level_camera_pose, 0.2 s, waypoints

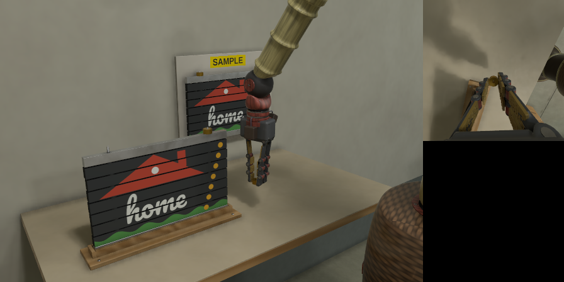R 125 424 1043, -1 100 1, 79 1 -61, 23. Base. Camera 538, -1 29 96, 100 2 0
R531606511499600501579501439023 B500500500

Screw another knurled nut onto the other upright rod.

R530596503500600500589500454000
